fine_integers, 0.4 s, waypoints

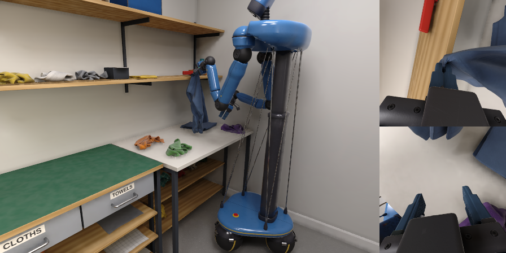R 387 -153 959, 35 35 -87, 76 -65 4, 70. L 539 45 1336, 82 -42 -38, -43 -3 -90, 4. Base. Camera -503 1609 1383, 56 -79 -25, -82 -58 1
38689,-15347,95895,-26097,-12125,-7198,6958,53852,4502,133582,-13908,17991,-13883,437,0,0,0

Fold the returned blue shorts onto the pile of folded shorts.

39564,-14165,95798,-25853,-11196,-8634,6558,53813,4501,133651,-13886,17969,-13918,0,0,0,0
